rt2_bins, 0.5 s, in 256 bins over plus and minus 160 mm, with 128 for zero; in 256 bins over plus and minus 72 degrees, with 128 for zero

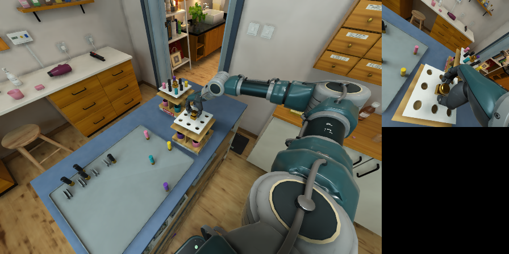R 545 -403 219, -4 4 -100, 99 14 -3, 36, tips 16 21 124, 24 73 126, 7 73 125, -10 39 63, -22 39 57. Base. Head -39 48. Camera 157 -56 715, 50 -42 -76, -63 -78 1

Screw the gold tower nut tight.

0 128 130 128 128 124 206 159 128 128 128 128 128 128 128 128 128 128 129 129 128 128 129 128 128 128 128 128
